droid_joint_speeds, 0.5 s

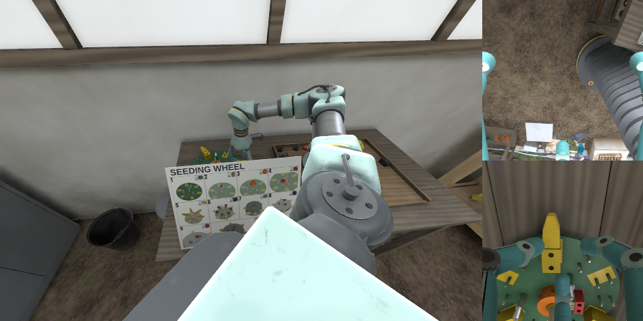R joints 88 74 -106 99 -120 88 72, 420 -478 896, -2 -2 -100, -31 95 -1, 44, tips 0 -30 146, 26 15 147, -26 15 146. L joints 118 35 -93 90 -113 128 -78, 497 189 1208, 0 0 -100, 0 -100 0, 142, tips 0 82 147, 71 -41 147, -71 -41 147. Torso joints 407. Base. Head -50 46. Camera 79 -63 1443, 44 -53 -72, -77 -64 0

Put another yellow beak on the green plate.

[-0.01, 0.77, -0.03, 0.48, -0.14, -0.01, -0.66, 0.68, 0.000, 0.000, 0.000, 0.000, 0.000, 0.000, 0.000, 0.000, 0.000, 0.01, 0.00, -0.01, -0.02, 0.00, 0.00, -0.02, 0.00, 0.000, 0.000, 0.000, 0.000, 0.000, 0.000, 0.000, 0.000, 0.000, -0.004, 0.000, 0.000, 0.000, 0.00, 0.00]
